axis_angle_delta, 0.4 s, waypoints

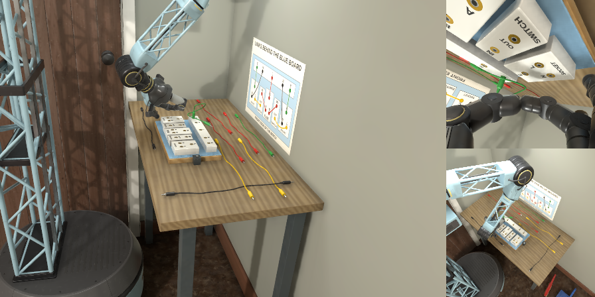R 449 38 89, 63 43 -65, -71 66 -25, 0, tips 0 -11 156, 30 96 176, 0 9 161, -30 96 176. Camera 265 -1342 616, 24 86 -44, 97 -23 8

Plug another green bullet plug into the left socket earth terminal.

position: 1.2 -0.3 0.3; rotation: -0.42 0.80 0.42 13.6; gripper: 2.1; thumb: 0.0 -1.3 0.2; index: 0.0 2.6 -1.7; middle: 0.0 1.3 -0.1; ring: 0.0 2.6 -1.7
